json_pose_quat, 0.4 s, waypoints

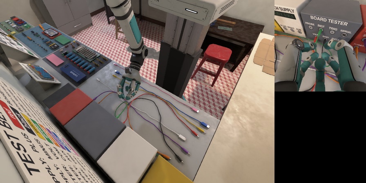R 511 70 120, 79 36 -51, -13 -71 -70, 25, tips 0 -29 146, 28 -9 147, 7 9 146, 12 -17 93, -11 -4 146. Base. Camera 717 393 669, -40 -44 -80, -72 70 -3
{"arm": {"position": [0.511, 0.070, 0.120], "rotation": [0.313, -0.840, 0.219, -0.386], "gripper": 0.025, "thumb": [0.000, -0.029, 0.146], "index": [0.028, -0.009, 0.147], "middle": [0.007, 0.009, 0.146], "ring": [0.012, -0.017, 0.093], "little": [-0.011, -0.004, 0.146]}, "base": [0.000, 0.000, 0.000]}

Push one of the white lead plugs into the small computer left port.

{"arm": {"position": [0.506, 0.217, 0.102], "rotation": [0.369, -0.872, 0.068, -0.313]}}
